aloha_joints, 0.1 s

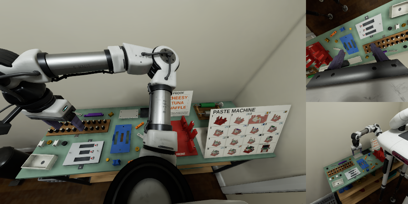R joints 16 112 -67 122 -59 97 -59, 459 280 324, 0 0 -100, 16 99 -1, 79. Torso joints 661. Base. Camera 250 -6 652, 68 -5 -73, -8 -100 0
[0.282, 1.955, -1.167, 2.126, -1.026, 1.685, -1.030, 0.72, 0.661, 0.000, 0.000, 0.000]

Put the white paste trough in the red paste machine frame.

[0.137, 1.935, -1.298, 2.074, -1.126, 1.616, -0.732, 0.68, 0.660, 0.000, 0.000, 0.000]
